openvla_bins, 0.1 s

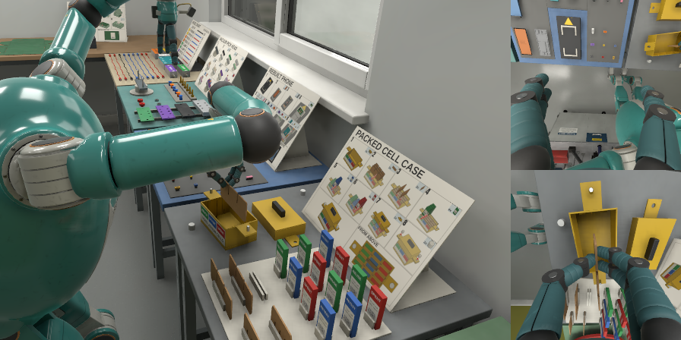R -78 31 1119, -1 88 48, 87 -23 43, 0, tips 0 -6 144, 12 7 146, -12 7 146. L -253 -341 1251, -4 89 46, 38 44 -81, 126, tips 0 75 145, 12 -74 147, -12 -74 147. Base. Camera 696, 5 -88 -46

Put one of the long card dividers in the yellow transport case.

126 127 134 128 127 127 0 128 128 128 128 128 128 128 128 128 128 128 128 128 128 128 255 128 128 128 128 128 128 128 128 128 128 128 128
